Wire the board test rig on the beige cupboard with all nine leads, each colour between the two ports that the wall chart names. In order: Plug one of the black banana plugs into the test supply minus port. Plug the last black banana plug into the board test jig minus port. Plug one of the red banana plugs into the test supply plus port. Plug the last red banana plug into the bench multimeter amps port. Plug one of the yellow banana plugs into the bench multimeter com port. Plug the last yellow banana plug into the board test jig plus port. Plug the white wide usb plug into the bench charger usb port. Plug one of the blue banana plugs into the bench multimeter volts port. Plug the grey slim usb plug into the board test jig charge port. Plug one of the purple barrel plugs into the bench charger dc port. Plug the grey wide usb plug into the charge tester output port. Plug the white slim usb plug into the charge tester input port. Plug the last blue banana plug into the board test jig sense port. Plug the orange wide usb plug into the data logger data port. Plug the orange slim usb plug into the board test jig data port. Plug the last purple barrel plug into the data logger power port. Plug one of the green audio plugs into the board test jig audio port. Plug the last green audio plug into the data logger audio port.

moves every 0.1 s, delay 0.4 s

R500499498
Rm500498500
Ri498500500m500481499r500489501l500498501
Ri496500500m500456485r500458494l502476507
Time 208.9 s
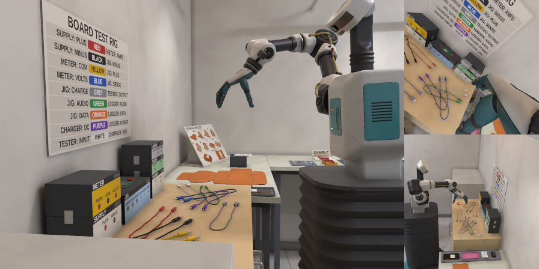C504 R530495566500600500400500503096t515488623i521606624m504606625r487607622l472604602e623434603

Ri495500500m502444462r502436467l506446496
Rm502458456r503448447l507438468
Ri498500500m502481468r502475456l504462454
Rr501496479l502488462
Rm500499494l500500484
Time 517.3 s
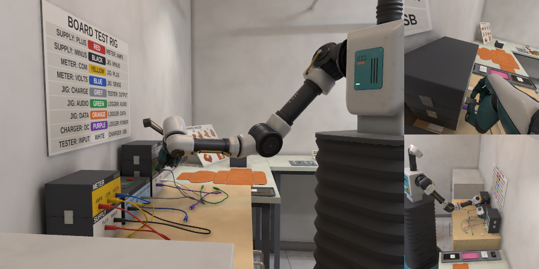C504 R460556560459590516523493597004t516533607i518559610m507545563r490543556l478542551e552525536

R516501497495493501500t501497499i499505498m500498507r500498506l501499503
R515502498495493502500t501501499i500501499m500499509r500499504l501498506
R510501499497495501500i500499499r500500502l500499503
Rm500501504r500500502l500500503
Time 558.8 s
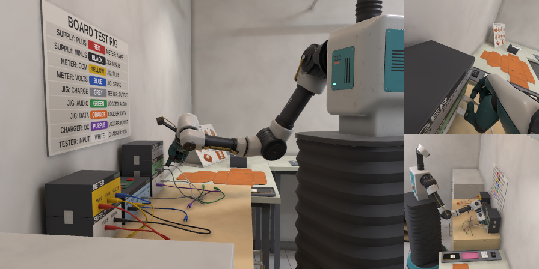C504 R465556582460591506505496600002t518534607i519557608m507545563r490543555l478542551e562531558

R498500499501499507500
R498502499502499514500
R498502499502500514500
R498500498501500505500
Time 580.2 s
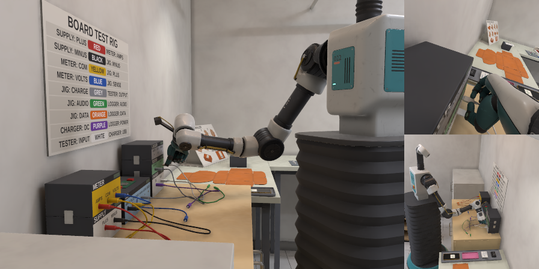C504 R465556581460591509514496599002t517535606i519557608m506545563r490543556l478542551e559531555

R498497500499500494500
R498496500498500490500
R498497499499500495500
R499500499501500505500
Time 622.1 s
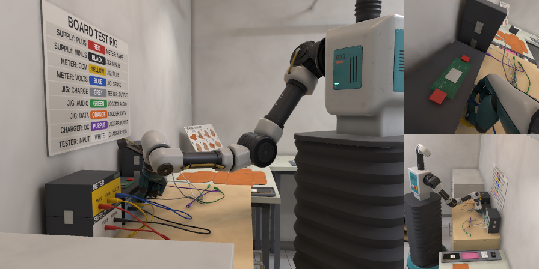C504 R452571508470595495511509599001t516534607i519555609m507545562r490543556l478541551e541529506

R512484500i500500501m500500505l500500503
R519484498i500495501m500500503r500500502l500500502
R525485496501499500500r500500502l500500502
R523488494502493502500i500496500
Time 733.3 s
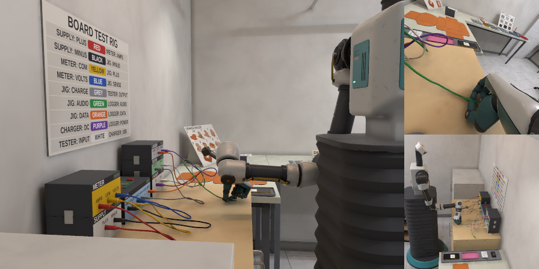C504 R523581542479596518565500576000t518537606i519555608m506545563r490543556l478541551e595542497

Rt500492502i499510500m500499506r500497503l500499504
Rt499492502i499509500m500500506r500499506l500499503
Rt499494500i500502500m500500506l501499506
Rt499496500i500498500m500499505r500500503l501499504
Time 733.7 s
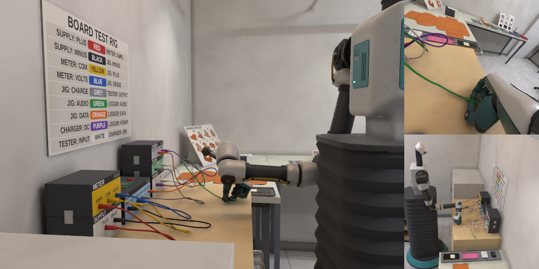C504 R523581542479596518565500576002t518534606i519557607m506545563r490542556l478541551e595542497

Rm500499504r500500502l501499504
Rt499498501r500500502
Rt499499501r500500503
R500498499t500504500i501496499m500500499r500500501l500500499
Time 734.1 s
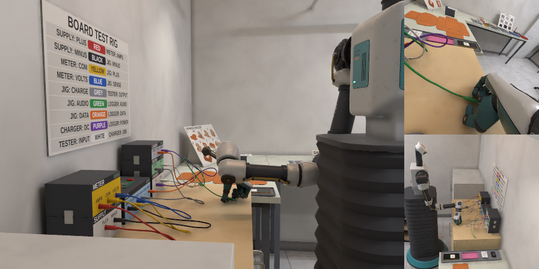C504 R523580542479596518565500576014t518527606i517567607m506545570r490540562l478540555e595542497

R500495499t500507498i501493497m500500497r500500497l501500497
R500491500t500509497i501491496r500500497
R500488500t500500501i499503502m500500502r500500502l500500502
R500485500i499506503m500500502r500500502l500500502
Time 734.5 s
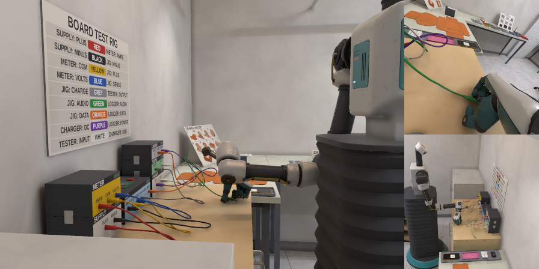C504 R523581542479596518565500576013t518527606i518564607m506543574r490540565l479539559e595542497

R500482499m500500502r500500502
R500483501500497499500m500500501r500500501l500500501
R499488504499490498500
R498493508498482497500
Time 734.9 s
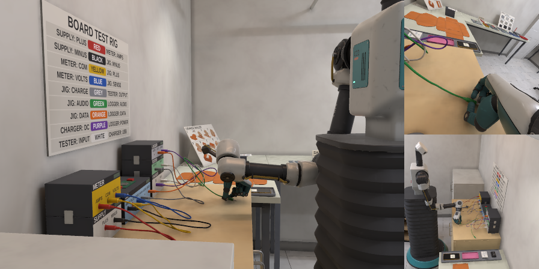C504 R523578542479596518565500576002t518534604i519558605m506543571r490540563l479539557e594542497

R497494511498475496500
R496493512498471496500
R496492513498470495500
R495492512498470495500
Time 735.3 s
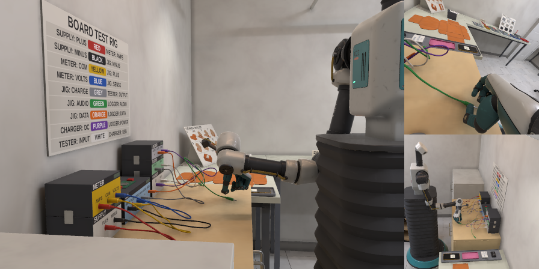C504 R523573542479596517561499579009t518530606i518564608m506543574r490540566l478539559e594542498

R495492512499470495500
R495494510500470496500
R495495505501469497500
R495497501501469498500
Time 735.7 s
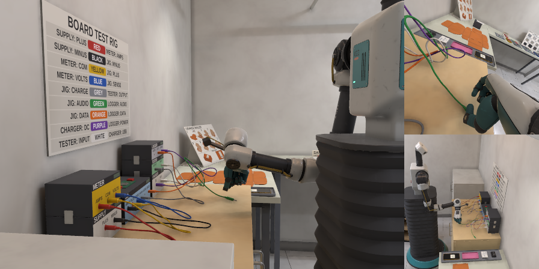C504 R522571547481598506530500595009t518530606i518564608m506543574r490540566l478539560e600544504

R495498497500469499500
R495499496500469500500
R494498496500469501500
R494498496500470501500
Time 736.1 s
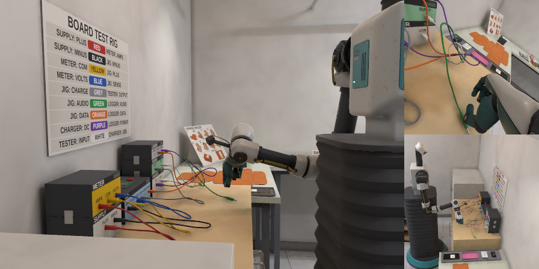C504 R520569551486599499491500600009t518530606i518564608m506543574r490540566l478539560e605544512

R494498496500470500500
R495499496499470500500
R496499496499469501500
R498499495498469501500
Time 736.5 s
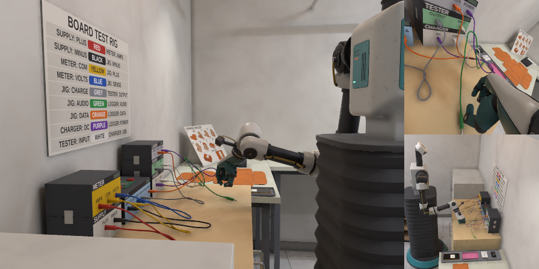C504 R518569549488599494452500588009t518530606i518564608m506543574r490540566l478539560e613543520

R500498494498469501500
R501498493497469501500
R500498493497469501500
R500499493497470501500
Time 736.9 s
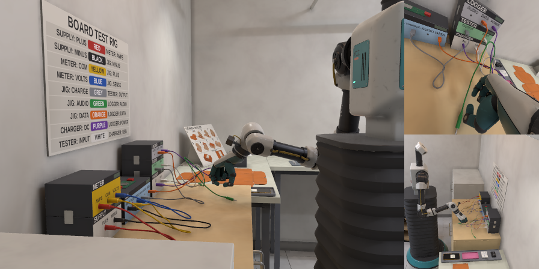C504 R516569548491599489422500562009t518530606i518564608m506543574r490540566l478539560e618539533

R500499494497470501500
R501500495495470500500
R502501497493470499500
R503502499490471498500
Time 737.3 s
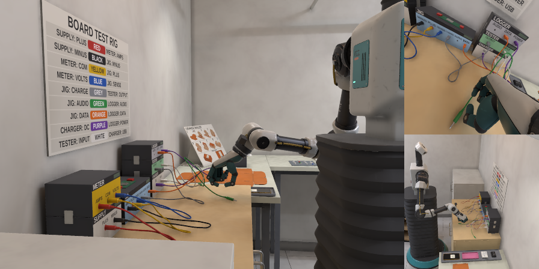C504 R517569546496599484403500526009t518530606i518564608m506543574r490540566l478539560e622530549

R504502501488472497500
R504502502488474496500
R503501502489476495500
R503501500491479495500
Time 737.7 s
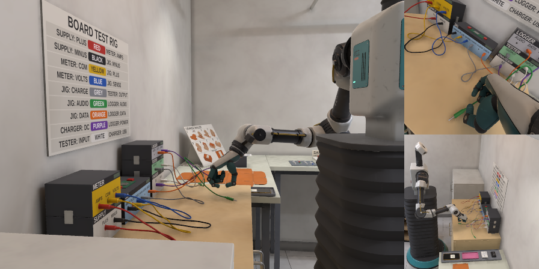C504 R517570544503598478401500487009t518530606i518564608m506543574r490540566l478539560e620521561

R502500499493484496500
R502499499495490497500
hold
hold
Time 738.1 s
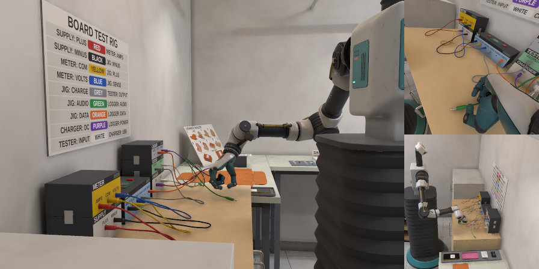C504 R519571544517593468411500454009t518530606i518564608m506543574r490540566l478539560e611517565

hold
hold
hold
hold
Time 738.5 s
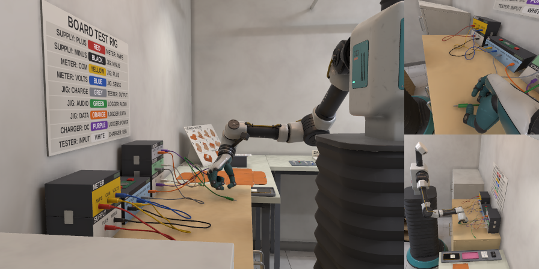C504 R520571544526590464419500441009t518530606i518564608m506543574r490540566l478539560e604519563

R501500499
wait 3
R501505497501494500500
R502512495501488500500
R503518493500484500500
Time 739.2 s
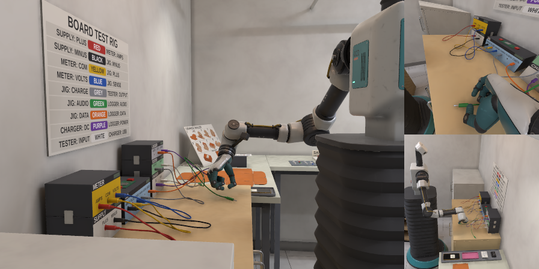C504 R521571544526590464419500441009t518530606i518564608m506543574r490540566l478539560e604519563

R503519493500485500500
R504517494500490500500
R503513495
hold
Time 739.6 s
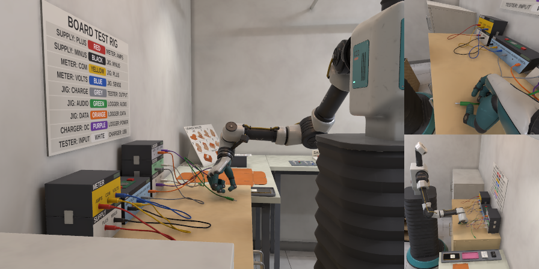C504 R521574544529590468425500434009t518530606i518564608m506543574r490540566l478539560e602521560

R501502498
hold
hold
Rt499505501i500496501
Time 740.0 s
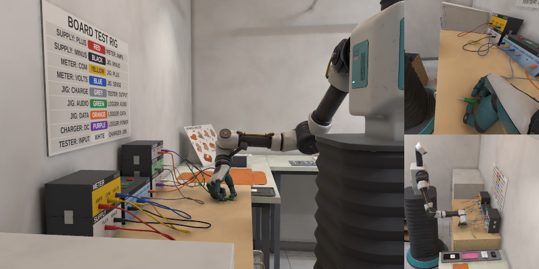C504 R522580542533590471433500426009t518530606i518564607m506543574r490540566l478539560e596525554

hold
R502502499i500495500
Ri500495500
Ri500495500
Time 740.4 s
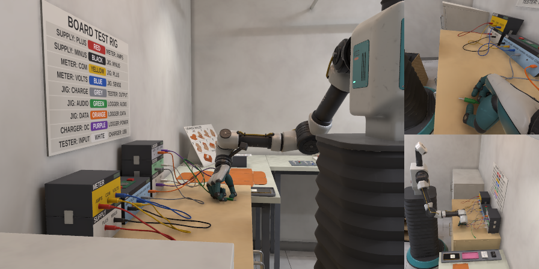C504 R522580542532590471433500426009t518530606i518564607m506543574r490540566l478539560e596525554

Rt499497500i500496500
Rt499496500i500495500
Rt499500500i500499500
Rt500504499i501497498m500500498r500501498l501501498
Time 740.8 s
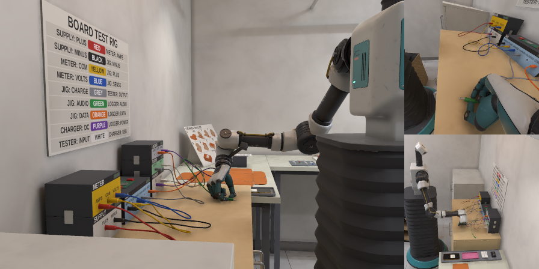C504 R523580542532590471433500426001t518535606i518558607m506543574r490540566l478539560e596525554

Rt500509497i501494496m500500497r500500497
Rt500509496i501493496m500500497l501500497
Rt500508497i501493497m500500497r500500497l501500497
Rt500508497m500500497r500500497
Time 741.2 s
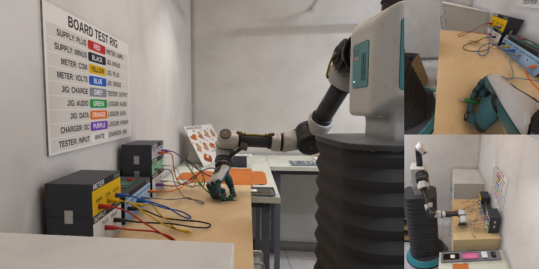C504 R522581542532590471433500426001t518534605i519555607m506543574r490540566l478539560e596525554

Ri501492497m500500497r500500497l500500498
Rm500500497r500500497l500500498
hold
R501498498m500500497r500501497l500501498
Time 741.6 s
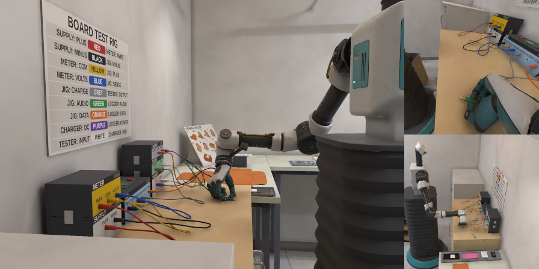C504 R523581542532590471433500426000t518536605i519555606m507543570r490540562l479539556e596525554

R501494498
R501490498
R500487499t500506497i501495497m500501498r500501499l500501498
R500484499t500503498i501497498
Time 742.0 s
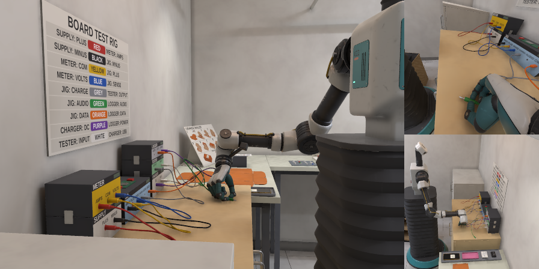C504 R523581542532590471433500426000t518535606i519554607m507543567r490540559l479540554e596525554

R499481498500501500500r499501499l500501499
R493479491500504500500r499502499
R484478484500509500500
R473475477500513500500
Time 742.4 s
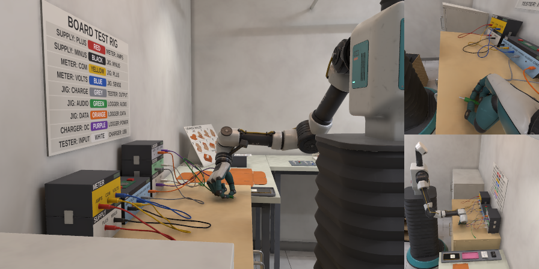C504 R523578542533590471433500426000t518536606i519555608m507544564r490541557l478541552e597524556

R467473474500517500500
R468476478500522500500
R473482485500527500500
R479487490500530500500t500505498i500496498
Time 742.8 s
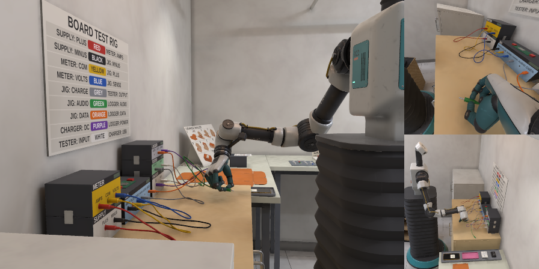C504 R519570538530590469428500431000t518535606i519555607m507544563r490543556l478542551e598523557

R482489492500531501500t500506498i500495498
R483491493500530501500t501507497i501494497
R483492493500530501500t501508497i502493496
R482493493500531500500t501508496i502492495
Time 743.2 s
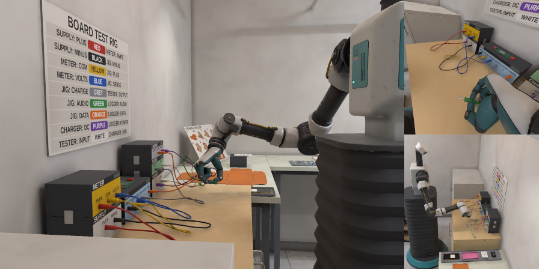C504 R507562531520590461411501455000t518535606i519555607m507544563r490543556l478542551e597526554

R482494493500531500500t501509495i502491494m500501499
R481496494500531500500
R481498495501530500500
R480500495501531500500
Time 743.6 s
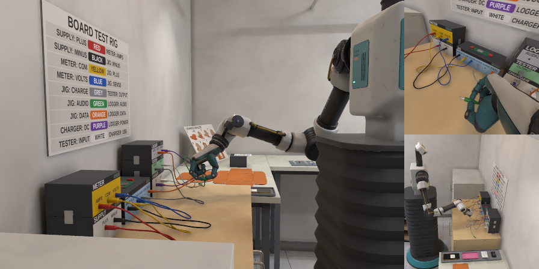C504 R500559528503590456400500493000t518536606i520555608m507544563r490543556l478542551e601530548

R480501495501531500500
R480502496500531500500
R481503496500531499500
R481504496501531499500
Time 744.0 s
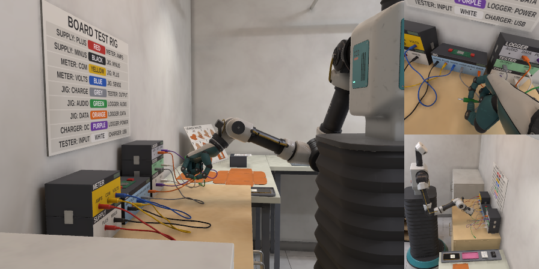C504 R492558527486590458405500532000t518535606i524554608m507545562r490543556l478542551e599538533

R481504496501530499500t503510494i497491494
R481505496501530500500
R482506496500530500500
R483508496500531500500
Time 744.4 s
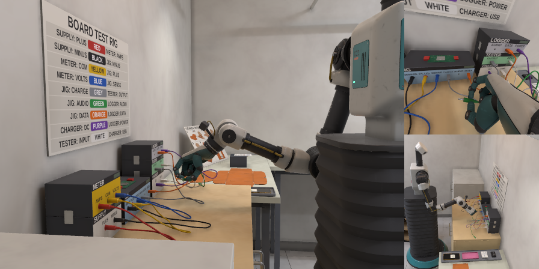C504 R484559526471590467426501567000t517535606i524554607m507545562r490543556l478542551e593542513

R483510497500531499500t504509495i495493495
R484512497500531499500t503506497i494496498
R485513497499530499500t502505498i495497499
R487514497497527500500
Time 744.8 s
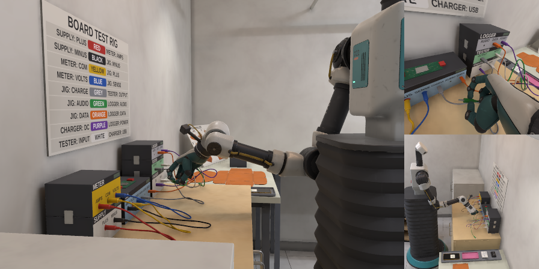C504 R476562526460590480457501590000t517535606i526553607m507545562r490543556l478542551e584539499

R488514499495524500500i501497498m500500501
R490512499495518500500
R492509499495513500500
hold
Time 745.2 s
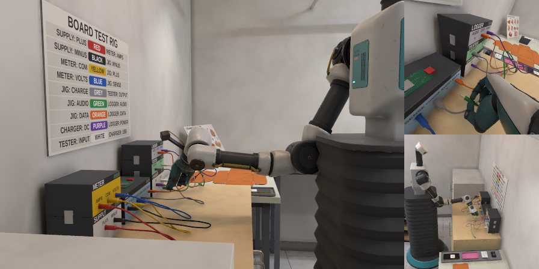C504 R470567525457590496495502600000t519536606i519554608m507545562r490543556l478542551e573534492

hold
hold
R501498499
hold
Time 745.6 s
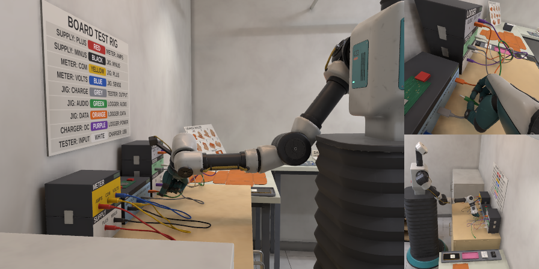C504 R466572525457590500517508598000t519536606i519555608m507545563r490543556l478542551e563528492

R502499501500501500500 B500500501
R505498504 B502499505
R510498508500502501500 B504499510
R513498512500503501500 B506498514
R516500515500504500500 B507498517
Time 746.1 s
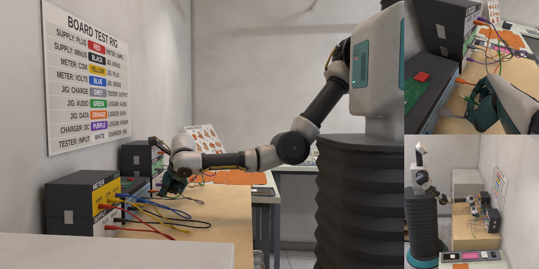C504 R466572525457590500518509598000t519536606i519555608m507545563r490543556l478542551e562527492

R518499517500504500500 B507497519
R520499517501504499500 B508497521
R519498516501504500500 B507497519
R517498514500504500500 B507498517
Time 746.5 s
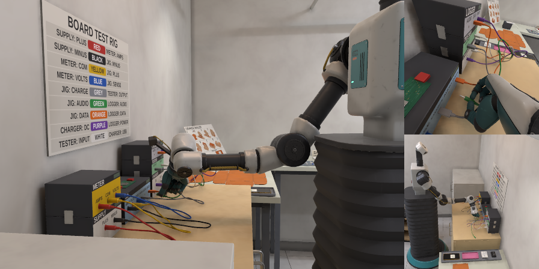C504 R466572525456590500518509598000t519536606i519555608m507545563r490543556l478542551e562529493

R513498511500503500500 B505498513
R509498506500502500500 B503499508
hold
R503498501
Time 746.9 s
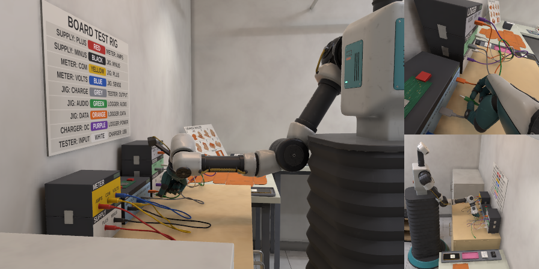C504 R465572525456590500517508598000t519536606i519555608m507545563r490543556l478542551e562532494

hold
hold
hold
R496498500500498496500
